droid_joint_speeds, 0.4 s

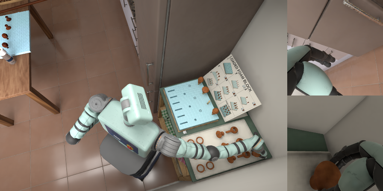R joints 30 51 25 45 25 -84 78, 403 -759 877, 0 0 -100, 1 -100 0, 48, tips 13 7 105, 20 68 105, 6 67 105. L joints -57 17 0 109 6 0 -6, 83 383 693, 17 29 -94, -98 8 -16, 81, tips 13 10 103, 18 -89 104, 3 -90 105. Torso joints 287. Base. Camera -155 -249 2216, 33 26 -91, 57 -82 -3

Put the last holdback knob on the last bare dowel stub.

[-0.01, 0.00, 0.04, 0.08, 0.03, -0.10, 0.01, 0.62, 0.001, 0.021, -0.004, -0.002, -0.016, -0.002, 0.000, -0.014, -0.003, 0.00, 0.00, 0.00, 0.00, 0.00, 0.00, 0.00, 0.00, 0.000, 0.000, 0.000, 0.000, 0.000, 0.000, 0.000, 0.000, 0.000, 0.000, 0.000, 0.000, 0.000]
